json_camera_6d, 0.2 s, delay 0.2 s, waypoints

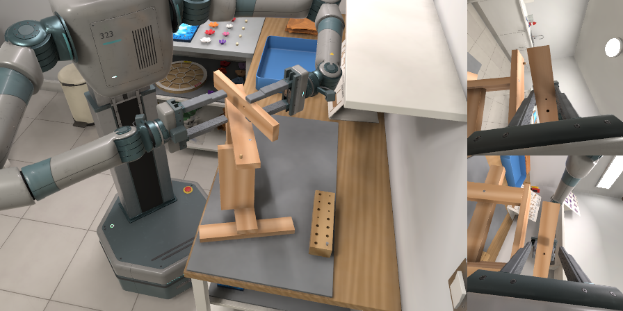R -31 -125 1041, 85 -38 37, -1 -71 -70, 72. L 46 -123 1038, -85 38 -37, -1 -71 -71, 50. Base. Camera 1818, -1 -71 -71
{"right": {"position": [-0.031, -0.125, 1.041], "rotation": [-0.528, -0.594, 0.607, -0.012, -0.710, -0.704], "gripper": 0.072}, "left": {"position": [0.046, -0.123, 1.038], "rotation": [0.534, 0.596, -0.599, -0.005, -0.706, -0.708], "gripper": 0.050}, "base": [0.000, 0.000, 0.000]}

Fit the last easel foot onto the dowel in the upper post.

{"right": {"position": [-0.022, -0.128, 1.045], "rotation": [-0.525, -0.593, 0.611, -0.018, -0.709, -0.705], "gripper": 0.072}, "left": {"position": [0.046, -0.124, 1.038], "rotation": [0.534, 0.598, -0.598, -0.003, -0.706, -0.709], "gripper": 0.039}, "base": [0.000, 0.000, 0.000]}
